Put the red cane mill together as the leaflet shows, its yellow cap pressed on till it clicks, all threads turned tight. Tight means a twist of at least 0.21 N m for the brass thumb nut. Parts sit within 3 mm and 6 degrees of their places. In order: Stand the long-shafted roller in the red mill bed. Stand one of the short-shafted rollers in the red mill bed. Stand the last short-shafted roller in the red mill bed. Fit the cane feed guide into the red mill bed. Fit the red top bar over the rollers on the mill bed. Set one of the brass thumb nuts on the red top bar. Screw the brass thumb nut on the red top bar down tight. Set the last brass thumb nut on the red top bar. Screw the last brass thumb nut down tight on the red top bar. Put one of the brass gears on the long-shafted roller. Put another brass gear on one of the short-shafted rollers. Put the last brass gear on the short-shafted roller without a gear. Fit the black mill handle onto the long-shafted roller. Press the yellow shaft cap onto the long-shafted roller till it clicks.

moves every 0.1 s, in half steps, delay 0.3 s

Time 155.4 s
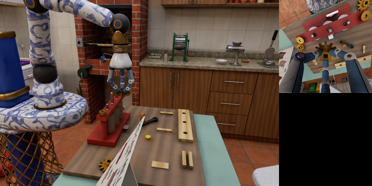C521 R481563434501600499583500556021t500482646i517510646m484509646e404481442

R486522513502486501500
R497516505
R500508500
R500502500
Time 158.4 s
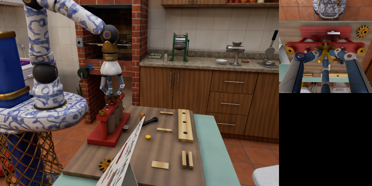C521 R471575442501600500564500577021t500482646i517510646m484509646e397477451

R500510500
R500510500
R500508500
R500508500
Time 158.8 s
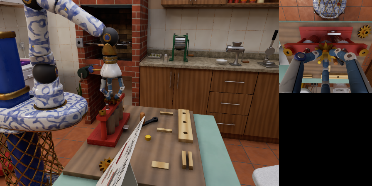C521 R471577442501600500564500577021t500482646i517510646m484509646e398478449

R500508500
R500498500
hold
hold
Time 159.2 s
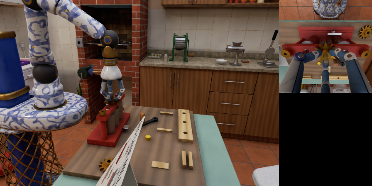C521 R471579442501600500564500577021t500482646i517510646m484509646e399478448

hold
hold
hold
Rt500513494i483491491m518491490
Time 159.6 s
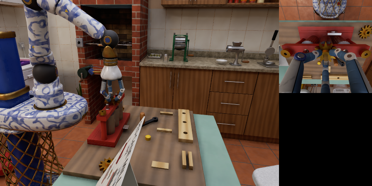C521 R471579442501600500564500577021t500482646i517510646m484509646e399478448

Rt500506497i491496496m509495496
R500498500t500499500i500500501m500499500
R500496500i501500500m499500500
R498490499t500499500i501501500m499501500
R499468494500504500500t500499499i501501499m499501499
R500448486500508500500t500497499i502501499m498502499
R503444456502514501500t500491500i508505500m491505500
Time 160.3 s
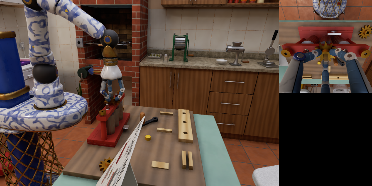C521 R471579442501600500564500577025t500480646i519511647m483510647e399478448

R506452424502516501500t500490501
R509476399500518500500i507504501m493504501
R507504391500518500500i503502500
R508526389500518500500m498501500
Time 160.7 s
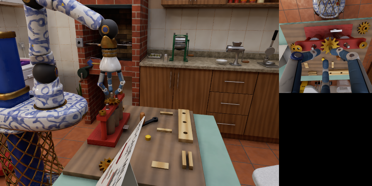C521 R471568435500600500569500572036t500474646i523513646m478513646e396477452

R509540392500520500500e518538418
R508552396497520501500
R508562401497518501500
R508572411498518499500
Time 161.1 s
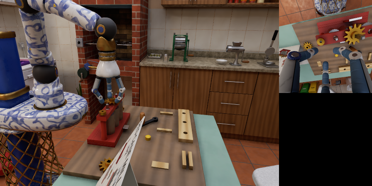C521 R473570412500600501579499562047t500469646i527516646m473516647e399482438

R508582418498518499500
R506590431497518501500
R505596447497518501500
R503584468498514499500
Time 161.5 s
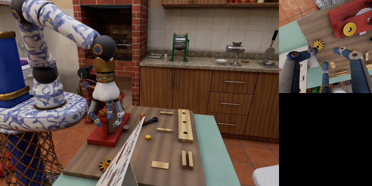C521 R475584391500600501587499550047t500469646i527516646m473516647e404491422

R502564487498510499500e511530476
R501536498
R500516500
hold
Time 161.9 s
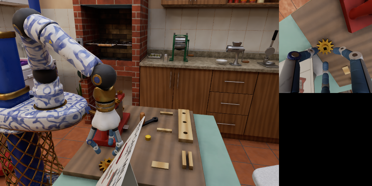C521 R476602381500600501592500539047t500469646i527516646m473516647e410502412

hold
hold
R502514501t500505500i497498500m504497500
R503528499
R503534499t500505500m504497500
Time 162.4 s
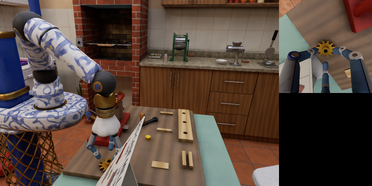C521 R476606381500600500592500538047t500469646i527516646m473516647e410504410

R501532498t500505500i497498500m505498500
R500524500t500505500i497498500m505498500
R500514500t500505500i497498500m505498500
R500506500t500505500i497498500m504497500
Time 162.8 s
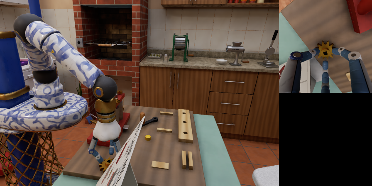C521 R476611381500600501592500538039t500474646i525515646m476513647e412507409

Rt500502500i497498500m504497500
Rt500499500i497498500m504497500
Ri497498500m499500500
Rt500501500i500501500m500499500
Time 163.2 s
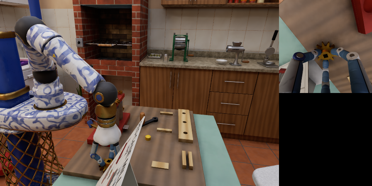C521 R476614381500600500592500538029t500479646i521513646m482511646e413508408

Rt500507498i494497498m506496497
Rt500512495i487493494m514492493
Rt500515493i482489490m519489489
R500498500m518490490
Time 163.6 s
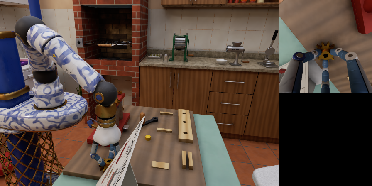C521 R476614381500600500592500538026t500479646i519511646m483510646e413508408

R500476500500498500500
R501448503500494500500t500511495i486491493m514492493
R498416511500486500500t500513494i484490491m516491491
R496392519500480500500t500511495i486491493m514492493
R493386534500478500500t500513494i484490491m516491491e467450538
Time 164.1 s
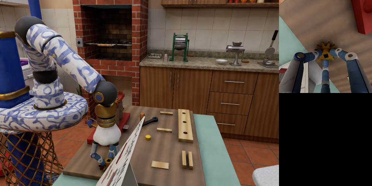C521 R477612381500600500592500539022t500482646i518511646m485509645e412507408

R490392549500478500500i483490491m517491491
R489404565502478501500
R488416581502478501500
R483432595502478501500
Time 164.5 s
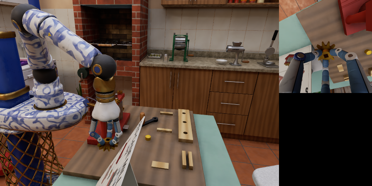C521 R476591385500600500586500550022t500482646i519511646m485509646e407498415

R480446603502478501500
R481462608502478501500
R482480607502478501500e477468572
R485500582502484501500e485480550
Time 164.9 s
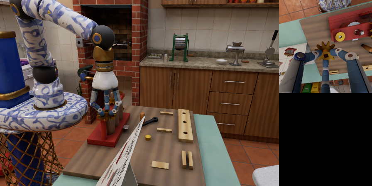C521 R473573402500600500577500564022t500482646i519510646m485509646e400486430

R490514554503490499500
R496518527503494499500
R499514509
R500510500
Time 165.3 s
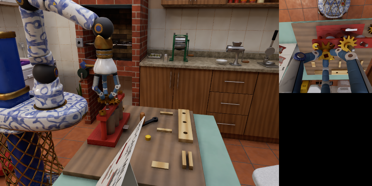C521 R469568423500600499566501575022t500482646i519510646m486509646e395478445

hold
R500500500
R500500500
hold
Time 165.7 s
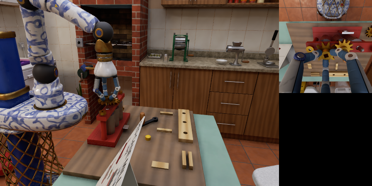C521 R468572427500600500564500577022t500482646i519510646m486509646e395478446

hold
hold
R500500500500502500500
R501504498502506501500
R502506497502506501500
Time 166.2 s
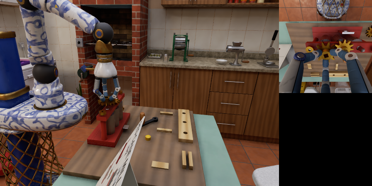C521 R468572427500600500564500576022t500482646i519510646m486509646e395478446

R501508498
R500510500
R500510500
R500508500i483489491
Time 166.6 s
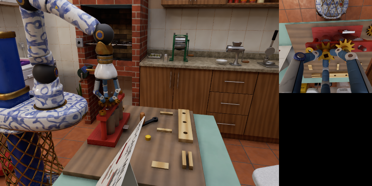C521 R469574426500600501567499574022t500482646i519510646m486509646e396479444

R500508500
R500510500
R500510500
R500508500
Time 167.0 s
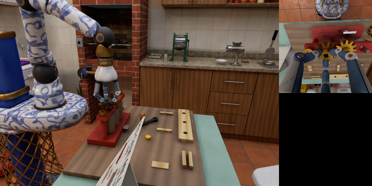C521 R468576426500600501567499574022t500482646i519510646m486509646e396479443

R499508502
R500510500
R500508500
R500498500
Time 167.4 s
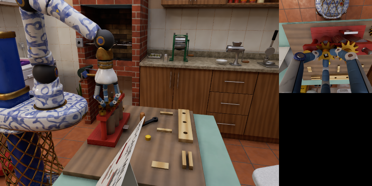C521 R468579426500600501567499574022t500482646i519510646m486509646e397480441

hold
hold
hold
hold
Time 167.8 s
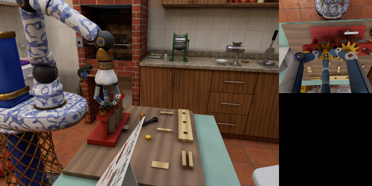C521 R469579426500600501567499574022t500482646i519510646m486509646e397480441

hold
R498498499t500511495i485491492m513493493
Rt500504499i494497498m505497498
R500494500t500499500i501500500m499500500
R500490500t500499500i501500500m499500500
R500472500t500498499i501501499m499501499
R500454507500502500500i501501499m499501499
R501446534500506500500t500494500i505503500m493504500
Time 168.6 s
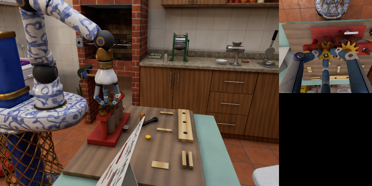C521 R468579426500600501567499574025t500480646i521511646m484510646e397480441

R502448564500510500500t500490501i508505501m489506501
R501460593500512500500i506504501
R502478610500514500500i503502501
R503496616500514500500
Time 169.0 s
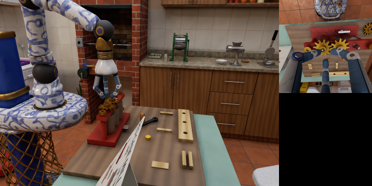C521 R469569431500600501569499572032t500476646i523513646m481512646e395477449

R503510616502512501500t500499500
R504522614502514501500m499500500
R502532613502514501500
R503544609501512498500
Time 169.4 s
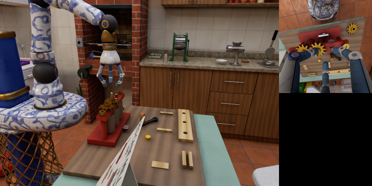C521 R469565455500600499576500565046t500469647i528515647m473516646e394475469

R503558602501512498500
R504574590503514499500
R504588578503514499500
R503598563503514499500
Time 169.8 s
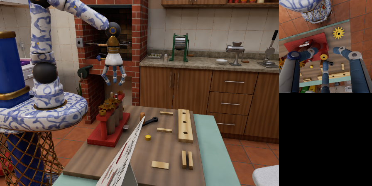C521 R469573479500600499582501557047t500469646i528515647m473516646e396475466

R501604544501512498500
R499590523501510498500
R499568509501506498500
R499540502
